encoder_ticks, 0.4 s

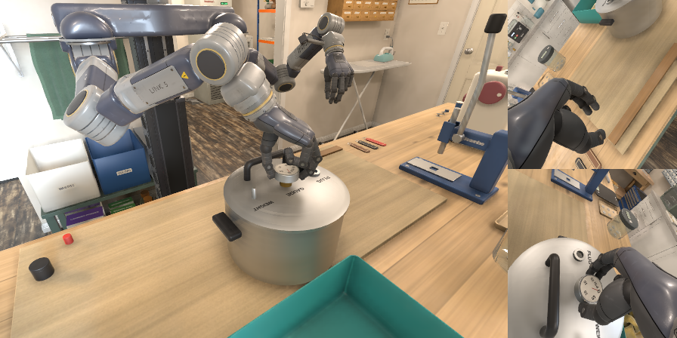R joints 5 82 -49 48 72 -80 -28, 637 16 191, 0 0 -100, 46 89 0, 42, tips 14 18 124, 24 74 125, 6 75 125, -10 40 65, -21 39 58. L joints 94 69 -49 102 91 -100 -23, 361 432 206, -1 0 -100, -91 41 1, 31, tips 15 -24 124, 24 -70 126, 6 -70 126, -10 -40 66, -21 -39 60. Torso joints 588. Base. Camera 966 -279 450, -72 48 -50, 55 83 0
2106,2978,1493,2592,2863,1136,1726,42,14,18,124,24,74,125,6,75,125,-10,40,65,-21,39,58,3121,2829,1492,3210,3079,916,1786,31,15,-24,124,24,-70,126,6,-70,126,-10,-40,66,-21,-39,60,588,0,0,2048

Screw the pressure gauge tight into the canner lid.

2105,2967,1392,2771,2565,1111,2402,26,16,36,122,23,65,123,6,68,124,-10,40,61,-20,40,54,3120,2829,1491,3208,3078,917,1784,32,15,-24,124,24,-70,126,6,-70,126,-10,-40,65,-22,-39,59,589,0,0,2048
